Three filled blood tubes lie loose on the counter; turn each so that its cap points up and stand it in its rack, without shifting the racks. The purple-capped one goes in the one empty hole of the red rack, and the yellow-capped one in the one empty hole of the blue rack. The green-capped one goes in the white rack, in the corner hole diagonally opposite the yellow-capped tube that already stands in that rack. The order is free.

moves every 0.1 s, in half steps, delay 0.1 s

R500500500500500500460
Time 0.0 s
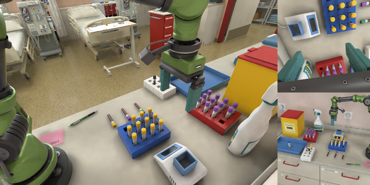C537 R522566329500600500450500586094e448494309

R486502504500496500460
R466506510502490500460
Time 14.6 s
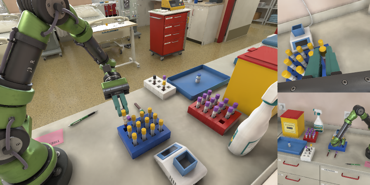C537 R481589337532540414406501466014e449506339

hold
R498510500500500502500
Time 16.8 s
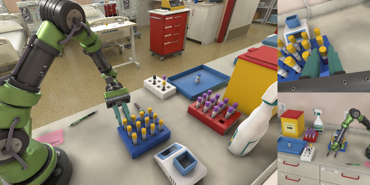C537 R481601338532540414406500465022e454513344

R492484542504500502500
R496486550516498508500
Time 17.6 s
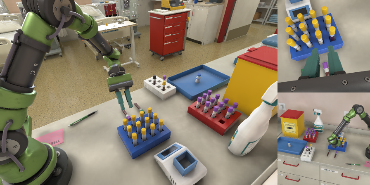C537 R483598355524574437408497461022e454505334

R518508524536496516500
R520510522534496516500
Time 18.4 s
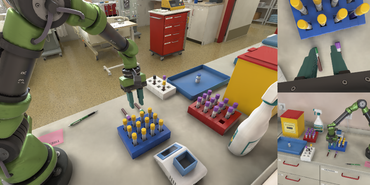C537 R492604363505599485411497454032e461502315

R518514512534496518500
R516514512536496516500
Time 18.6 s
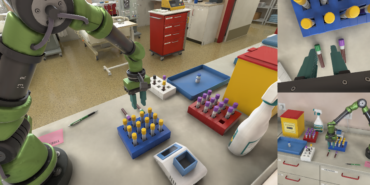C537 R494605364498600498412497453032e464503310

R514516510534496516500
R512520508532498514500
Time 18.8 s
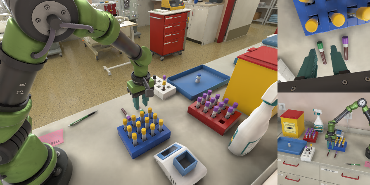C537 R496607366492599511413498451032e468506304

R510522508528498512500
R506516506516498508500
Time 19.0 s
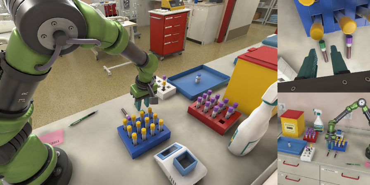C537 R497609366487597522413500450032e472509299

hold
hold
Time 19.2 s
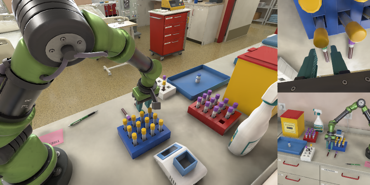C537 R497610367486596524413500450032e473510298

hold
R496512500
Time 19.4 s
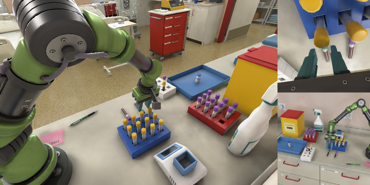C537 R497610367486596524413500450032e473510298

R496524502
R496528502
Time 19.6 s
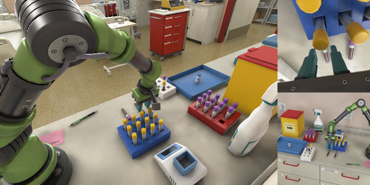C537 R497613367486596524414500450032e474511299

R498526502
R498522502
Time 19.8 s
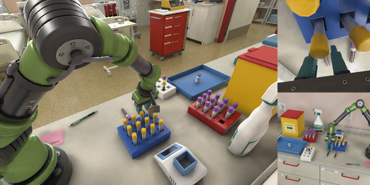C537 R497615367486596524413500450032e475512300

R498516502
hold
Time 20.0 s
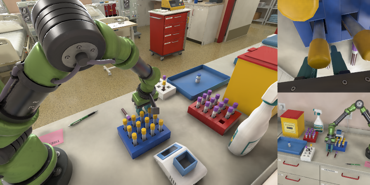C537 R496617368486596524413500450032e476513300

R500502500
R502500500500500498479
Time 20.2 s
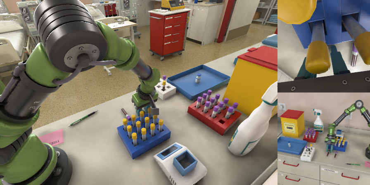C537 R496618368486596524413500450032e476513301

hold
R500500500
